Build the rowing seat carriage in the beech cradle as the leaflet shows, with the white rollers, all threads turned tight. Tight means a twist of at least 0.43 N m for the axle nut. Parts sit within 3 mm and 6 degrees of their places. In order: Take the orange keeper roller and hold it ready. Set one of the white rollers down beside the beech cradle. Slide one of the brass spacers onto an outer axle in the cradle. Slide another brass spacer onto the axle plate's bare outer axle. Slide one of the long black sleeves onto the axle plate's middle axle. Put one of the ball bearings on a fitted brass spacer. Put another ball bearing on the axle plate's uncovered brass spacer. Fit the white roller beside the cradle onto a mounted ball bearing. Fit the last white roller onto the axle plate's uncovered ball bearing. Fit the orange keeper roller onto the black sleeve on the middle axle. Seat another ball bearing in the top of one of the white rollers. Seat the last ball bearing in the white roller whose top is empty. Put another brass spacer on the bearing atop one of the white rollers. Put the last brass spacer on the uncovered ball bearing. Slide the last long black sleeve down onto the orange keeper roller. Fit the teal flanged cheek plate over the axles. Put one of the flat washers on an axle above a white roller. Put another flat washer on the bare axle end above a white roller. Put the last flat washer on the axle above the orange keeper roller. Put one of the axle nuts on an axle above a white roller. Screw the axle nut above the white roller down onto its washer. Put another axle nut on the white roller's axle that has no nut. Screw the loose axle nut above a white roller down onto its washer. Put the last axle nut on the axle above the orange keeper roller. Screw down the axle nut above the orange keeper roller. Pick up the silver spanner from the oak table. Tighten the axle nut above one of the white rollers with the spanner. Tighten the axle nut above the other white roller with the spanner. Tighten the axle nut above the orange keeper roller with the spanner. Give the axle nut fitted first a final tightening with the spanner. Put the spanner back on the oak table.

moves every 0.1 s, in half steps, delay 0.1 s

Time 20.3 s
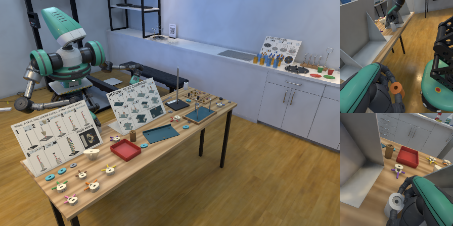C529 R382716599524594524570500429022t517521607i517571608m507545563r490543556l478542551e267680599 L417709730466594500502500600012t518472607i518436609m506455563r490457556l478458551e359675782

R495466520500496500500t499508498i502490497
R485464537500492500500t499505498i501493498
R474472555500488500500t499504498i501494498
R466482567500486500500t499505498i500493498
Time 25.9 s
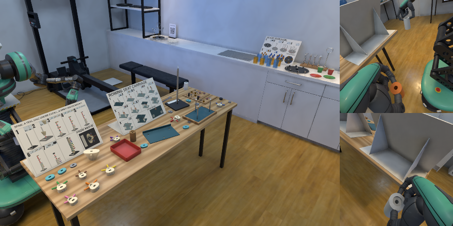C529 R271706550512594531593500463021t516521607i517571608m507545563r490543556l478542551e169677499 L308709653466594495486500599012t517472607i518436608m506455563r490457556l478458551e242675695

B501460529
B501457532
B501454534
B502452536
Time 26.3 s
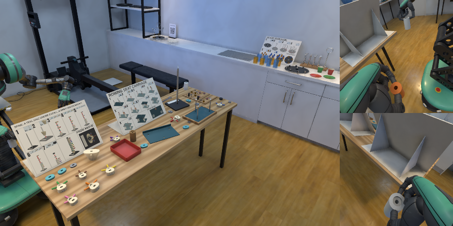C529 R266706542509594532596500471021t516521607i517571608m507545563r490543556l478542551e169677482 L294709648467594492478500597012t517472607i518436608m506455563r490457556l478458551e224675683

B502449538
B502447540
B502444542
B502442544
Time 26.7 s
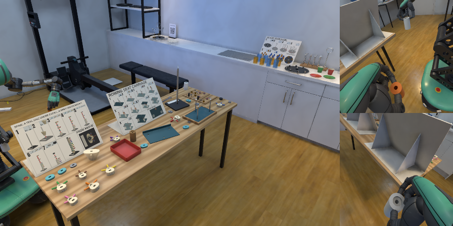C529 R261706533506594533598500481021t516521607i517571608m507545563r490543556l478542551e170677467 L279709641468594489468500595012t517472607i518436608m506455563r490457556l478458551e208675671

B503439545
B503438546
Rt501509497 B503436548
B503435549
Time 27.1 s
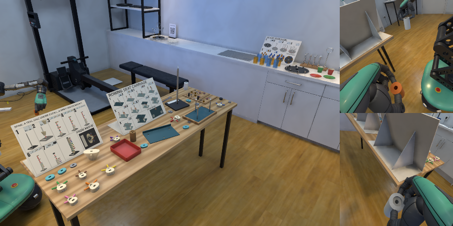C529 R256706518502594534600500495021t516521607i517571608m507545563r490543556l478542551e176677436 L258709628470594484455500589012t517472607i518436608m506455563r490457556l478458551e180675644

B503433550
B503432551
B503430552
B503429553
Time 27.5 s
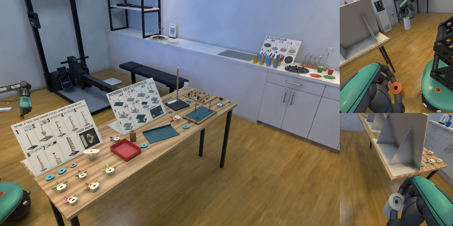C529 R253706503497594534600500510021t517521607i517571608m507545563r490543556l478542551e186677410 L239709612472594480443500582012t517472607i518436608m506455563r490457556l478458551e160675617

B503429553
B504428553
B504428554
B504427555
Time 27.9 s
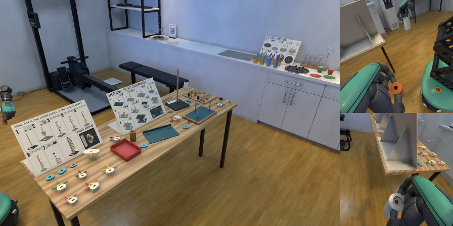C529 R252706487492594533597500525021t517521607i517571608m507545563r490543556l478542551e200677384 L221709592476594476431500572012t517472607i518436608m506455563r490457556l478458551e142675585

B503428554
B503428554
B503428554
B504428554
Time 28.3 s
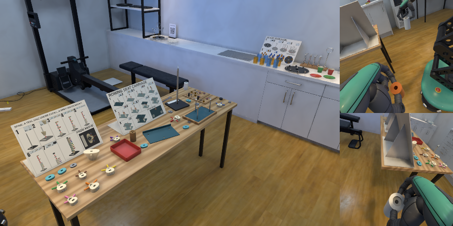C529 R253706470487594531592500539021t517521607i517571608m507545563r490543556l478542551e218677361 L207709570480594473420500561012t517472607i518436608m506455563r490457556l478458551e130675550

B504429553
B504430552
B503431551
B503432551
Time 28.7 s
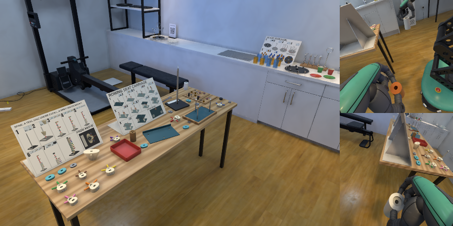C529 R258706454482594529585500553021t517521607i517571608m507545563r490543556l478542551e239677341 L197709546484594470412500548012t517472607i518436608m506455563r490457556l478458551e124675515

Lt501494497i501510495 B503434550
B503435548
B502437547
B502439546
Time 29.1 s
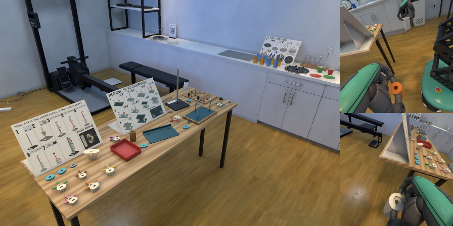C529 R263706440478594526577500564021t517521607i517571608m507545563r490543556l478542551e261677326 L190709522488594468406500535012t518472607i518436608m506455563r490457556l478458551e122675482

B502441544
B503443543
B502445541
B502447539
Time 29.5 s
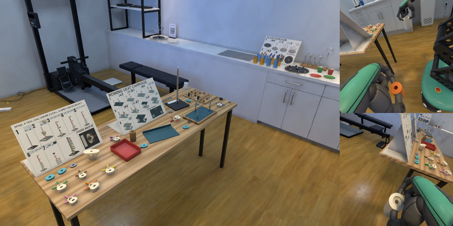C529 R270706429475594523568500574021t517521607i517571608m507545563r490543556l478542551e282677315 L187709501493594467403500523012t518472607i518436608m506455563r490457556l478458551e125675453

B501450537
B502453535
B501456533
B501458531
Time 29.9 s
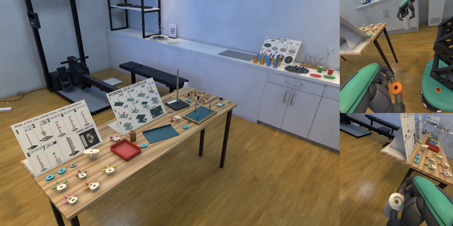C529 R277706420473594520560500580021t517521607i517571608m507545563r490543556l478542551e300677308 L187709482496594466401500513012t518472607i518436608m506455563r490457556l478458551e130675429

B501462529
B501465526
B501468524
B501471521
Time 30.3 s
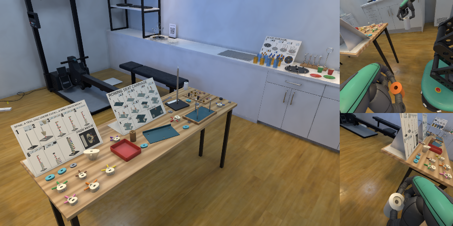C529 R283706413471594518553500585021t517521607i517571608m507545563r490543556l478542551e314677304 L188709469499594466400500504012t518472607i518436608m506455563r490457556l478458551e135675411

B501475519
B500478516
B500482514
B500485511
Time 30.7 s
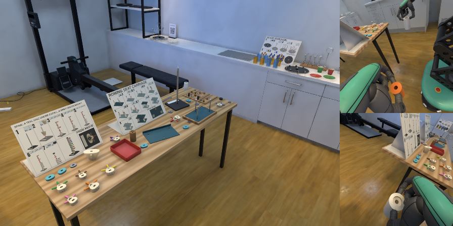C529 R287706410470594516549500587021t517521607i517571608m507545563r490543556l478542551e323677302 L190709460500594466400500499012t518472607i518436608m506455563r490457556l478458551e139675401

B500489508
Lt499493497 B500492506
hold
hold
